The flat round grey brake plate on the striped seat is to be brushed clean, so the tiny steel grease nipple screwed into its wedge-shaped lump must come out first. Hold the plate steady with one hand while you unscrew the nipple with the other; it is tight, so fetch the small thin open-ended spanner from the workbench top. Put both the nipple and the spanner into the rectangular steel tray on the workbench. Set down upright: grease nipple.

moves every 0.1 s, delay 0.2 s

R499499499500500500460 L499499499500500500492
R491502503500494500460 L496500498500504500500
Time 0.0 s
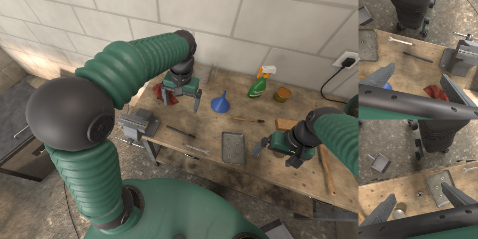C559 R584650298500600500406500533110e554542238 L501635346500600500406500533110e466545280 E519559

R477508509500486500460 L490503497500511500500
R463513515500478500460 L484505495500518500500
R455516518500473500460 L481506494500523500500
R452517519501471500465 L479507494500525500500
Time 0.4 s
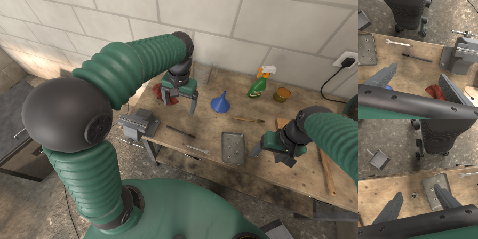C559 R577653301500600500402500520069e553542239 L498636346500600500410500543102e465545279 E519559

R452518519501471500500 L478508494500526500500
R452518519500471500500 L478508493500526500500
R452518519500471501500 L479508493500527500500
R452518520501470501500 L479507494500527500500
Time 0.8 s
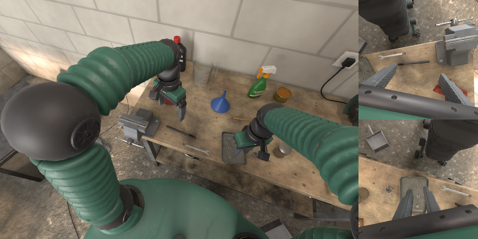C559 R558661309501600500402501479026e552544246 L490639344500600500431500573102e462543276 E519559

R452518520501470501500 L479507493500526500500
R453518520501471500500 L479507493500526500500
R453518519501471500500 L479508493500526501500
R455521518501470501500 L480508493500526501500
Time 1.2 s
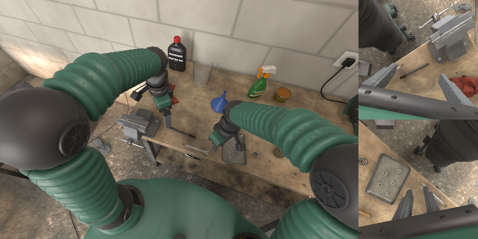C559 R538669318500600499420500440026e550548258 L481643341501600500464500593102e460543273 E519559

R458526517501469501500 L480507493500526500500
R469532513501474501500 L482506494500523500500
R484535507501482500500 L485505495501520500500
R495527502501490500500 L490503495500514500500
